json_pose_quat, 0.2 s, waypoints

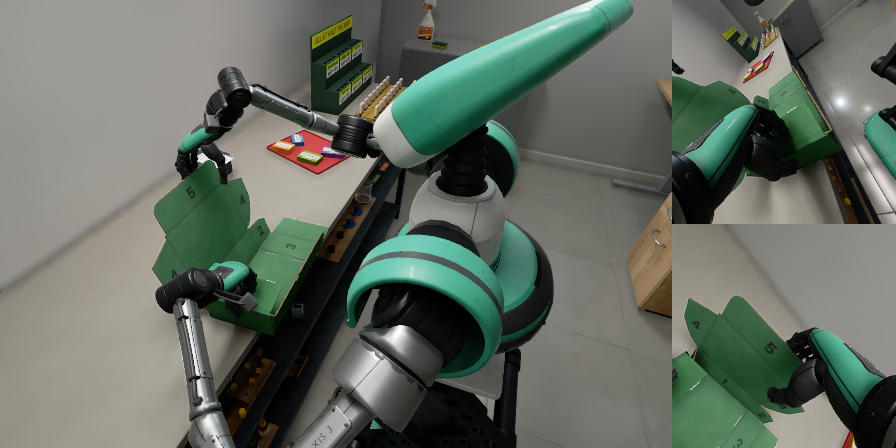R 560 -22 1121, -8 -4 -100, 95 31 -8, 60, tips 15 10 124, 21 85 125, 4 84 125, -12 85 122, -27 87 109. L 401 118 941, 2 -17 -99, -13 98 -17, 45, tips 15 -17 124, 21 -77 125, 4 -77 125, -13 -77 121, -27 -79 109. Base. Camera 27 545 1594, 28 -72 -63, -92 -39 3
{"right": {"position": [0.560, -0.022, 1.121], "rotation": [0.019, -0.586, -0.809, 0.039], "gripper": 0.060, "thumb": [0.015, 0.010, 0.124], "index": [0.021, 0.085, 0.125], "middle": [0.004, 0.084, 0.125], "ring": [-0.012, 0.085, 0.122], "little": [-0.027, 0.087, 0.109]}, "left": {"position": [0.401, 0.118, 0.941], "rotation": [0.003, -0.063, 0.994, -0.084], "gripper": 0.045, "thumb": [0.015, -0.017, 0.124], "index": [0.021, -0.077, 0.125], "middle": [0.004, -0.077, 0.125], "ring": [-0.013, -0.077, 0.121], "little": [-0.027, -0.079, 0.109]}, "base": [0.000, 0.000, 0.000]}

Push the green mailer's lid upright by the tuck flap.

{"right": {"position": [0.512, -0.024, 1.130], "rotation": [0.010, -0.587, -0.809, 0.023], "thumb": [0.015, 0.009, 0.124], "index": [0.021, 0.084, 0.125], "middle": [0.004, 0.085, 0.125]}, "left": {"position": [0.400, 0.119, 0.940], "thumb": [0.015, -0.017, 0.125], "middle": [0.004, -0.078, 0.125], "ring": [-0.012, -0.077, 0.121], "little": [-0.028, -0.079, 0.109]}}
